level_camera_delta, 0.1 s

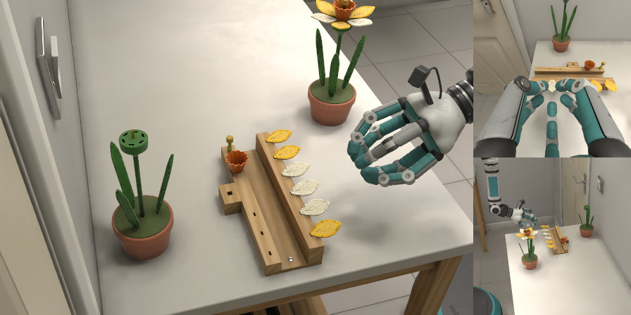R 190 573 613, -84 49 -23, 23 70 67, 30, tips 0 -23 147, 22 -7 147, 14 18 147, -13 18 147, -22 -7 147. Base. Camera 704, 0 68 74, 100 0 0

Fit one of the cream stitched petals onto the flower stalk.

R498504500500500500499t500500500i500500500m500500500r500500500l500500500
